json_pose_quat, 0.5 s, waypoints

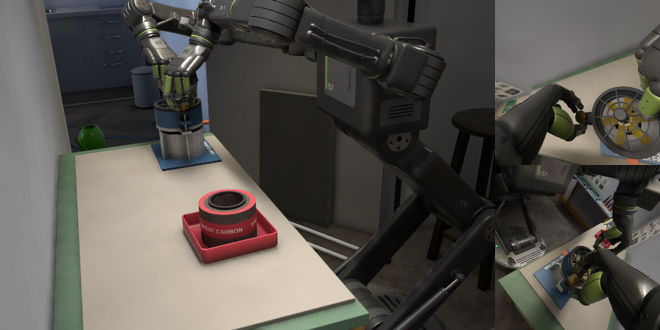R 481 -231 168, -1 1 -100, -36 93 1, 23, tips 15 28 124, 24 66 125, 6 65 125, -10 40 66, -21 39 59. L 478 -70 169, 0 -1 -100, -90 -44 1, 25, tips 14 -25 124, 24 -65 125, 6 -66 125, -10 -40 66, -22 -39 60. Base. Camera 672 1103 486, -26 -89 -38, -95 30 -4
{"right": {"position": [0.481, -0.231, 0.168], "rotation": [0.004, 0.184, -0.983, -0.005], "gripper": 0.023, "thumb": [0.015, 0.028, 0.124], "index": [0.024, 0.066, 0.125], "middle": [0.006, 0.065, 0.125], "ring": [-0.010, 0.040, 0.066], "little": [-0.021, 0.039, 0.059]}, "left": {"position": [0.478, -0.070, 0.169], "rotation": [0.005, 0.849, -0.529, 0.002], "gripper": 0.025, "thumb": [0.014, -0.025, 0.124], "index": [0.024, -0.065, 0.125], "middle": [0.006, -0.066, 0.125], "ring": [-0.010, -0.040, 0.066], "little": [-0.022, -0.039, 0.060]}, "base": [0.000, 0.000, 0.000]}

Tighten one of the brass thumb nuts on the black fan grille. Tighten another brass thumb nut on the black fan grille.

{"right": {"rotation": [0.006, 0.205, -0.979, -0.001], "gripper": 0.004, "thumb": [0.016, 0.043, 0.120], "index": [0.023, 0.058, 0.123], "middle": [0.006, 0.058, 0.123], "ring": [-0.010, 0.040, 0.063], "little": [-0.021, 0.039, 0.056]}, "left": {"position": [0.477, -0.070, 0.169], "rotation": [0.005, 0.860, -0.510, 0.001], "gripper": 0.005, "thumb": [0.016, -0.041, 0.120], "index": [0.022, -0.057, 0.123], "middle": [0.006, -0.060, 0.123], "ring": [-0.010, -0.040, 0.063], "little": [-0.021, -0.039, 0.057]}}
